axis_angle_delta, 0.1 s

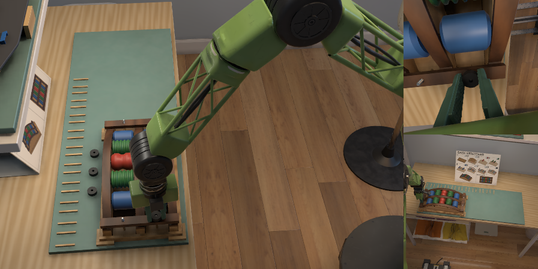R 847 292 856, 0 0 -100, -94 -35 0, 24. Base. Camera 646 1050 2001, 8 -68 -73, -99 -13 1

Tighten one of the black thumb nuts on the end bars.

rotation: 0.00 0.00 -1.00 19.7; gripper: 1.6
base: 0.0 0.0 0.0
